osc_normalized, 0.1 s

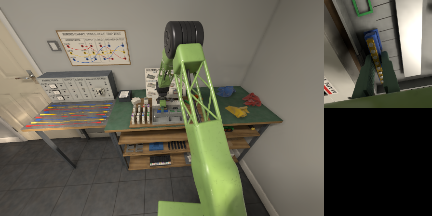R 827 242 23, -1 0 -100, -99 -13 1, 15. Base. Head 3 38. Camera 26 199 694, 78 4 -62, 6 -100 0

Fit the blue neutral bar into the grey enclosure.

[-0.003, -0.001, -0.005, 0.000, 0.000, 0.000, 1.00, 0.000, 0.000, 0.000, 0.000, 0.000]
